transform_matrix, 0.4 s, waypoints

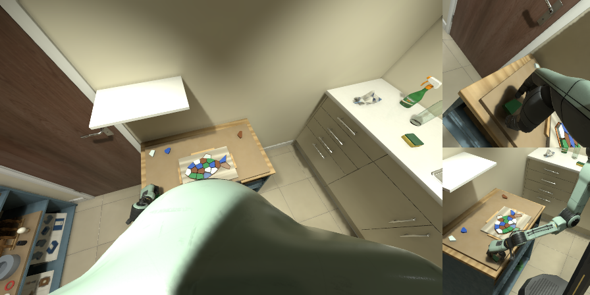R 388 352 40, 8 -19 -98, 93 36 0, 32, tips 19 21 149, 19 92 150, 8 52 90, -13 48 79. Base. Camera 98 -11 986, 52 -9 -85, -17 -99 0
matrix: -0.353 0.932 0.077 0.388 0.912 0.362 -0.192 0.352 -0.207 0.002 -0.978 0.040; gripper: 0.032; thumb: 0.019 0.021 0.149; index: 0.019 0.092 0.150; middle: 0.008 0.052 0.090; ring: -0.013 0.048 0.079
base: 0.000 0.000 0.000

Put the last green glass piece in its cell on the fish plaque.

matrix: -0.353 0.932 0.077 0.387 0.913 0.361 -0.191 0.353 -0.206 0.003 -0.979 0.039; gripper: 0.023; thumb: 0.019 0.026 0.149; index: 0.019 0.085 0.150; ring: -0.013 0.048 0.080
